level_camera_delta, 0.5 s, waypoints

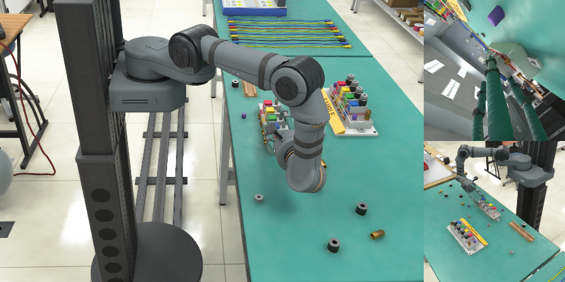R 225 684 1048, -5 16 99, -1 99 -16, 67. Base. Camera 759, 2 58 81, 100 -3 0

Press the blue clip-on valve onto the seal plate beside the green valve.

R500513499500500500491 B500500500
